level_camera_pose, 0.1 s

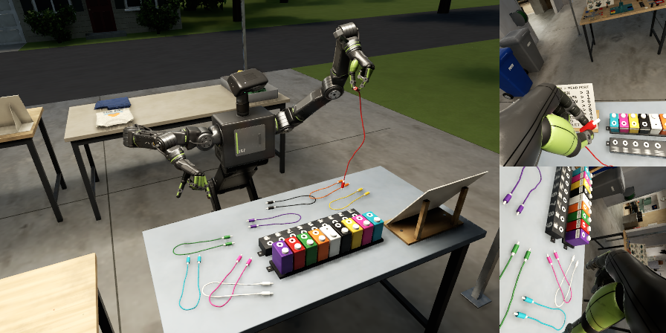R -235 693 1037, -6 87 -48, 99 0 -12, 72, tips 15 -12 123, 15 106 124, 6 43 74, -10 40 66, -21 39 60. L 393 372 1259, -23 94 -26, -75 0 66, 0, tips 15 -37 124, 16 -59 125, 7 -45 63, -10 -43 56, -22 -42 51. Base. Camera 935, -2 49 87, 100 4 0
R441673509494587452599500488072t500500500i500500500m500500500r500500500l500500500 L598593565477594474425500566000t500500500i500500500m500500500r500500500l500500500 B500500500

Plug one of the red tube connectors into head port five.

Lt501487496i502513495l501500500
